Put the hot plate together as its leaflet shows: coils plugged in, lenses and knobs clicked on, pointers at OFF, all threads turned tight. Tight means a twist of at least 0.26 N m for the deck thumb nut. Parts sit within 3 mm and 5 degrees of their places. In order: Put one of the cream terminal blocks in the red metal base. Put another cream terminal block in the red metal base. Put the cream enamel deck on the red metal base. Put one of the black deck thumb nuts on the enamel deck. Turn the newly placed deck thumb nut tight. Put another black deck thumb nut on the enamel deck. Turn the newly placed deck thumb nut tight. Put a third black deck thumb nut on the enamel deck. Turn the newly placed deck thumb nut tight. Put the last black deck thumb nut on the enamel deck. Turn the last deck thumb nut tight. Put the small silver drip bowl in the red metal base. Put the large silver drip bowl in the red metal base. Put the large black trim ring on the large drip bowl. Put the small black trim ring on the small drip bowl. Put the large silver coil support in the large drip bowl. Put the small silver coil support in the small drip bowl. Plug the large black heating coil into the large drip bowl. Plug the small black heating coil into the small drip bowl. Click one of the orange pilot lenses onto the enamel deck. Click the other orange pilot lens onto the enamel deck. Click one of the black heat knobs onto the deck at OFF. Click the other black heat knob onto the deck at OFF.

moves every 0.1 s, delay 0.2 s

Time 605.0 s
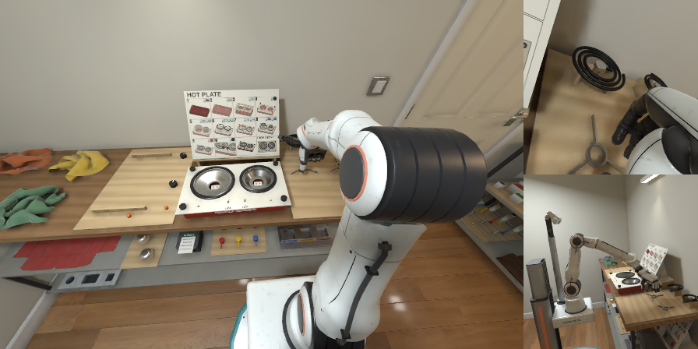C545 R552644411501600500545500589026t523533654i524600657m509562605r486557594l470555585e537534286 E495545

R501515506
R501515502
R501514499
R500508499
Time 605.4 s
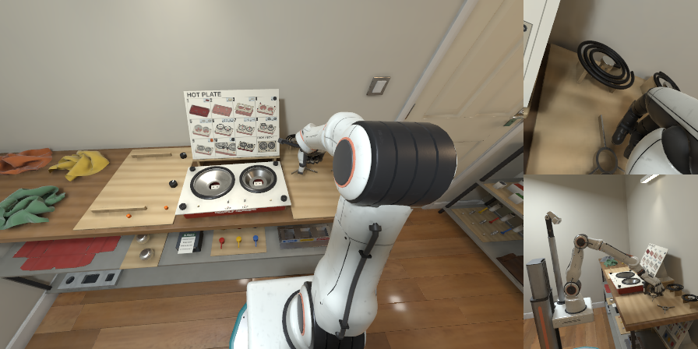C545 R552651414500600500544500590026t523533654i524600657m509562605r486557594l470555585e537535291 E495545

hold
hold
Rt501504500i500498501
Rt501507500i500496501
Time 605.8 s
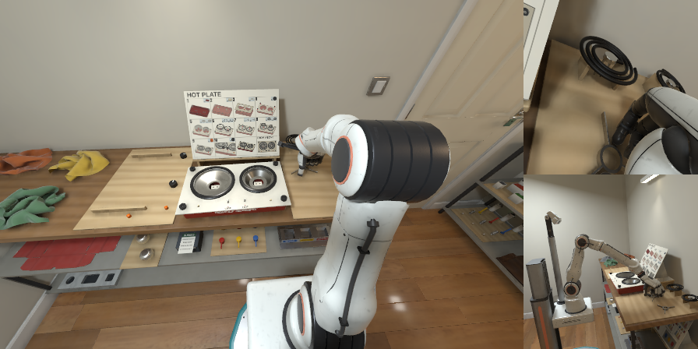C545 R552654414500600501544499590026t523533654i524599656m509562605r486557594l470555585e537536293 E495545

hold
Ri500495500
Rt499497500i500499500
Rt499499499i500498499m500500498r500500498l500501498
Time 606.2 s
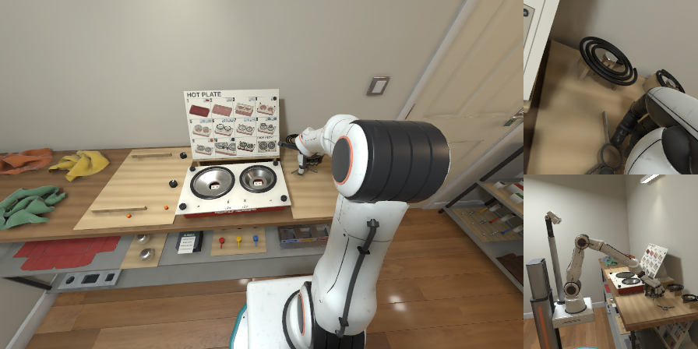C545 R552654414500600501544499590018t524539655i524596656m509562605r486557594l470555585e537536293 E495545

Rt500501499i500497499m500499495r500500496l501501496
R500498498t500503499i500496499r500500496
R500493498i500497500m500500495r500500496l501501496
R499484498t500503500i500497500m500500495r500500496l501501496
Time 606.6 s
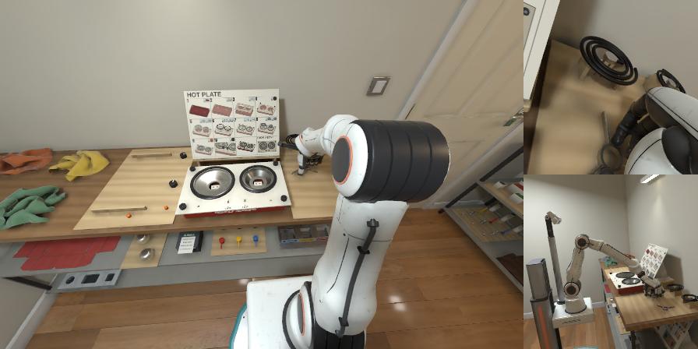C545 R552654414501600501544499590018t524538654i524594655m509561601r486557590l470556581e537536293 E495545

R497476498m500500496r500500496
R487468494t501504499m500500496r500501496l500501497
R477462490i501496499m500501496r499501496l500501497
R470459485500499500500
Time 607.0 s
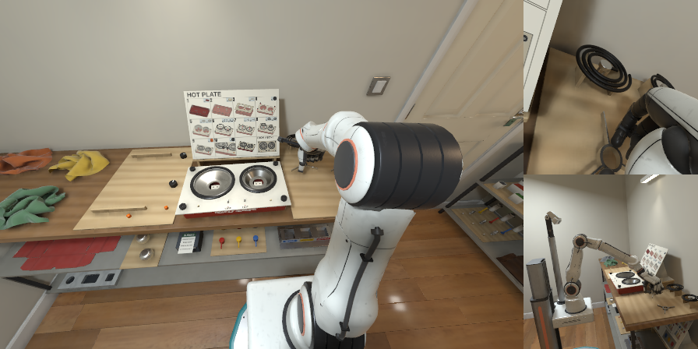C545 R550644413500600501544499590018t524539655i524594656m509561595r486557585l470557577e537534287 E495545

R468463481m500502498r499502498l500501498
R468472474
R467480468498499501500
R462490471
